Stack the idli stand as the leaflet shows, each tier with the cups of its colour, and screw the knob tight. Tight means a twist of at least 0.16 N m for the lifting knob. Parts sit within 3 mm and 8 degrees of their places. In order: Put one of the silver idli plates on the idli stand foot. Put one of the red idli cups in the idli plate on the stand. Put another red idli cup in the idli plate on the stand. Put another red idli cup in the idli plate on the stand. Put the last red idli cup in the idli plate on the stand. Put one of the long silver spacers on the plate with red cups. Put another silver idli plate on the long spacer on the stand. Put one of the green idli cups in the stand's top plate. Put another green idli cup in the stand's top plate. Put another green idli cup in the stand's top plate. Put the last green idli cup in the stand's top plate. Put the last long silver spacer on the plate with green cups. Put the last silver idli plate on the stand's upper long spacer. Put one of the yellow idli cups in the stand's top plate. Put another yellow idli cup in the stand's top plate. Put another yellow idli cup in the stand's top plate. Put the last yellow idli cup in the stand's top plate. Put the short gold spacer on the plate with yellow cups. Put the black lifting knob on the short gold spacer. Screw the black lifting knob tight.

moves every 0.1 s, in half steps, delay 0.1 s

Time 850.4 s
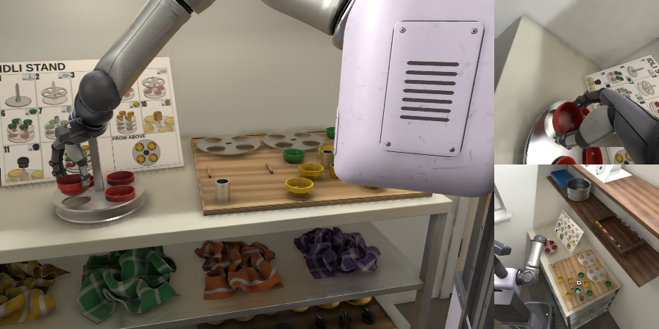C521 R417578432500600500414500552054t513506605i520572605m505573606r492535549e494484426

R501546496
R502530498502500500500e488520489
R502514498e494508491
hold
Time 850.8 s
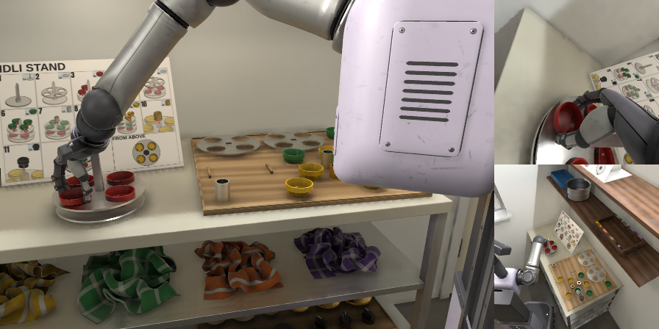C521 R417585432500600501414500552054t513506605i520572605m505573606r492535549e491489425

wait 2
Rt500504500i500498500m500499500
R500496498t500499500i500499500m500499500
Rt500498500i500502500m500502500
R500488498t500497500i500503500m500503500
R502460498t500497500i500504500m500505500
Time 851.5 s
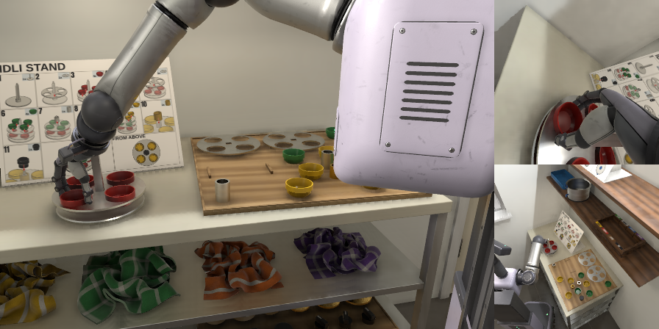C521 R417586432500600502414499552057t512504605i520573605m505573606r492535549e491489424

R502424498t500495500i500506500m500505500r500499502
R502382498r500499504
R504354499500502500500r500499505
R516340503498514502500
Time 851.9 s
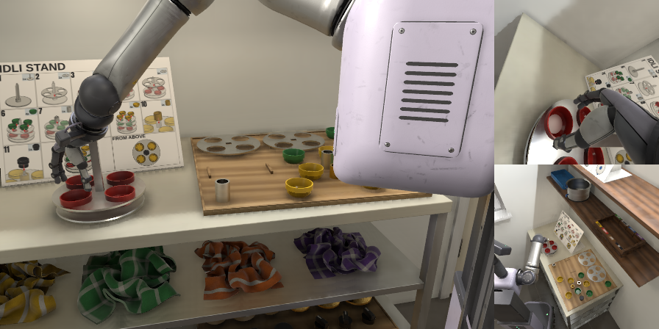C521 R417576432500600502414499552067t512500605i520579605m505579606r492534551e494483425

R534344511496532501500r500500503
R569380531493568505500e564412489
R602422548492602509500
R632462562491626512500
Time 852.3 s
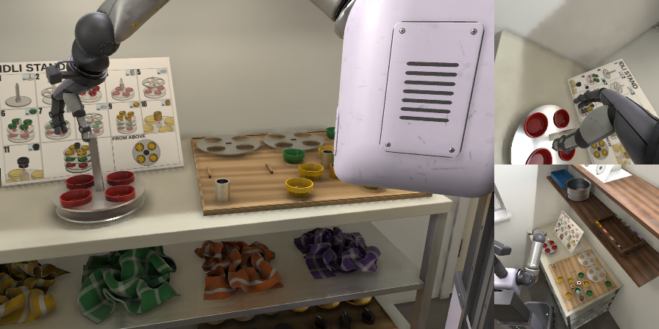C521 R421552434499600500423499564069t512499605i520580605m505579606r492534555e504469427

R647484570492638517500
R656500574496638518500e536458473
R660510574500636518500
R663518573505632517500
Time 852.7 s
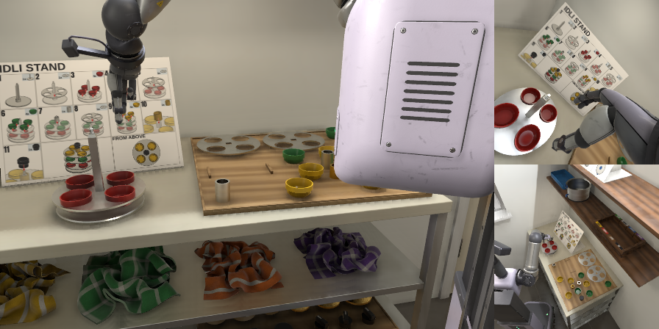C521 R443548444489599498483500599069t512499605i520580605m505580606r492534555e512458422

R663522569507626518500
R663524569511620517500e516488501
R664528567513614515500e513494507
R662530567514608511500e510500512
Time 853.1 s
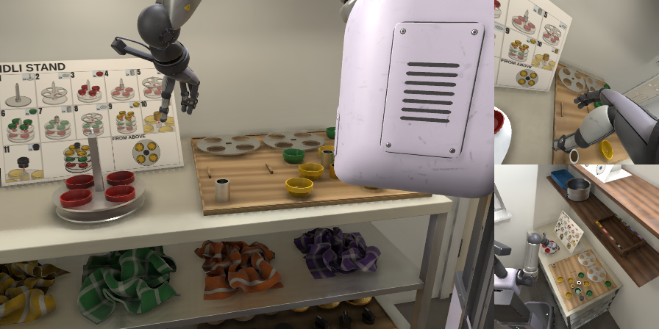C521 R468551456482598510551500586069t512499605i520580605m505579606r492534555e516455421

R660532564516602510500
R660534564517596508500
R660536564517592506500
R658540564518586504500
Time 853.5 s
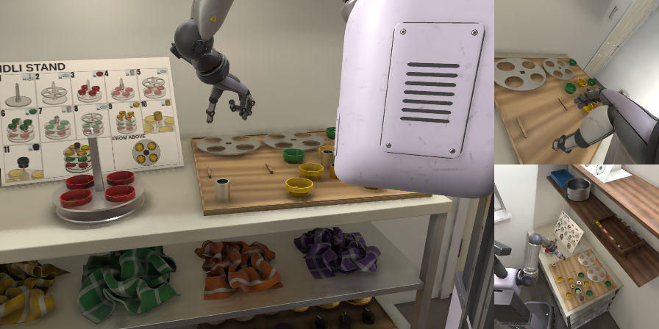C521 R494556467487595527590500544069t512499605i520580605m505580606r492534555e518455424

R657542561518582502500
R655544561518578500500e500536557
R653548559519574498500e501542564
R651552558517568497500e506552571
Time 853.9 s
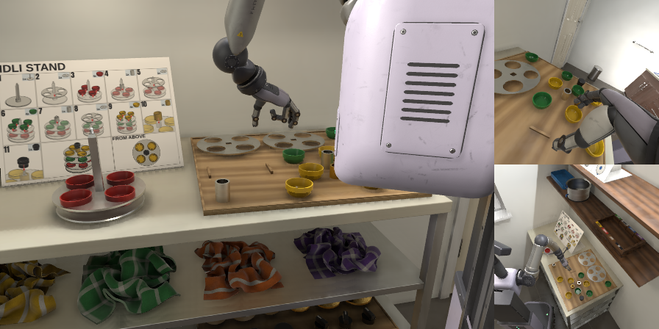C521 R519563478500592539600500499069t512499605i520580605m505580606r492534555e519459433

R647558557515562495500e512562578
R629564549513552495500e511570576
R602566538511540494500
R563550523509526498500
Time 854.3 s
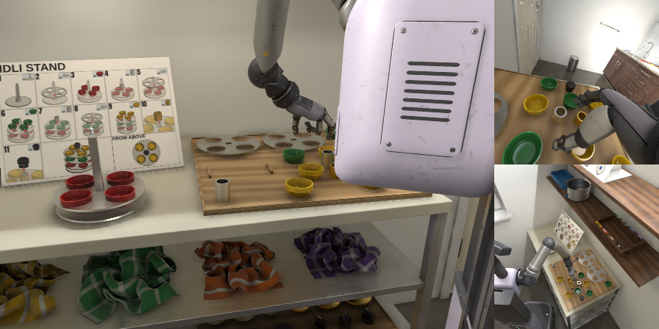C521 R544572488517588544593500463069t512499605i520580605m505580606r492534555e521468444

hold
R510508502502504500500
hold
hold
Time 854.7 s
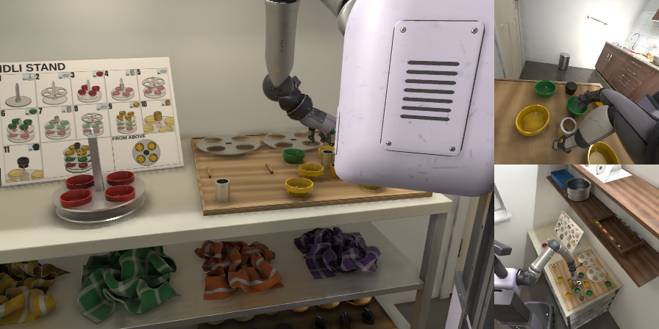C521 R552578491523587544588500453069t512499605i520580605m505580606r492534555e522475450

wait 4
R498498498
R498500498
hold
hold
R498498498
hold
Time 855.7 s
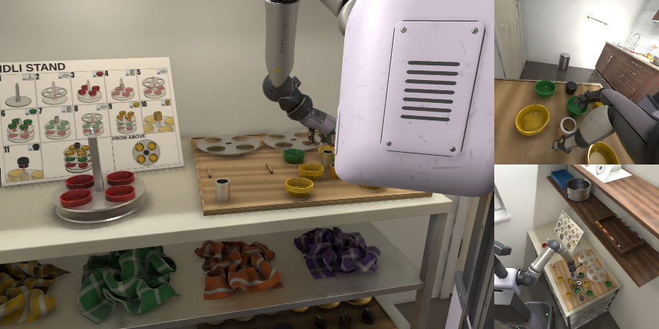C521 R551579491523587544588500453069t512499605i520580605m505579606r492534555e521475450

hold
R501528496t500508500i500492500m500492500
R501554496t500503500i500499500m500499499
R503554496t501514500i500494500m500494499r500500499
Rt500504500i500496500m500495500r500499500
R500510498t500503500r500500501
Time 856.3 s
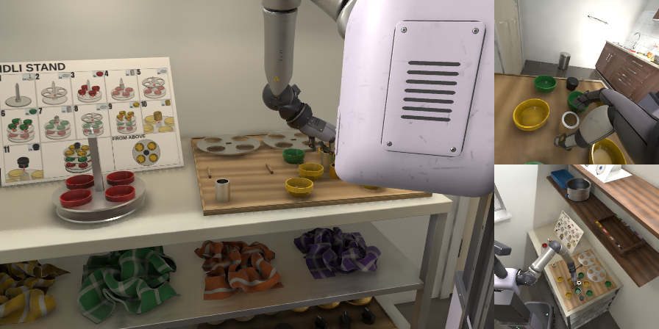C521 R552585491523587544588500453058t513505605i520576606m505575605r492534555e520480452

Rt500501500i500496500m500496500r500500501
Rt500507500m500497500r500501500
Rt501521497i499490499m500491498r500500498
Rt500504500i500493500m500492500r500500499
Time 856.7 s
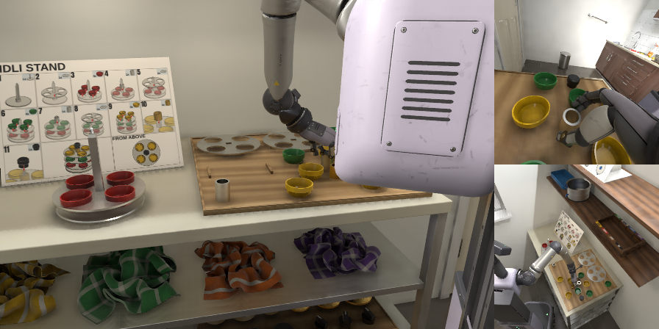C521 R552586491523587544588500453047t513511605i520570605m505569605r492534556e520481453

R500500498t500503500i500488500m500489500r500500501
Rt500501500i501499500m500500501r500500501
Rt500511498i500497499m500498499r500500498
Rt501518495i499495498m500495497
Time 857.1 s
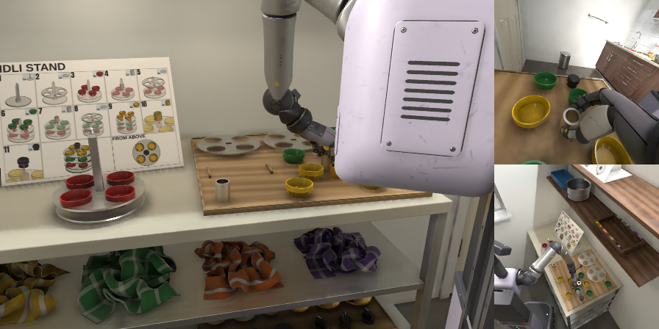C521 R552586491523587544588500453028t513519604i520559605m505560605r492534556e520481453

Rt501518495i499492498m500491497
Ri499491498m500490497r500500498
R500494498r500500498
R500482498r500500498
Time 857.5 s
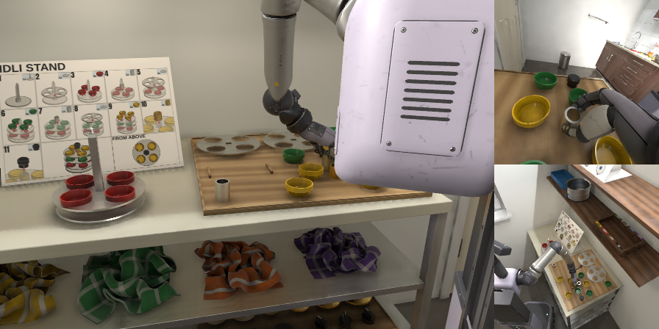C521 R552586491523587544588500453024t513524604i520560605m505561604r492534553e520481453

R500464498t501517495r500500498
R500446498
R500434498r500500498
R500440498
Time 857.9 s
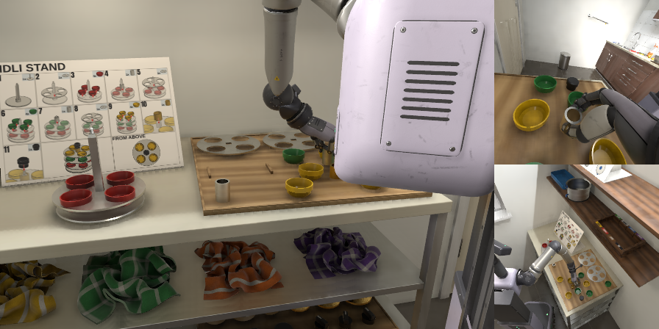C521 R552582491523587544588500453024t513523604i520559605m505560604r492534550e521478452

R500460498
Rr500501498
hold
hold
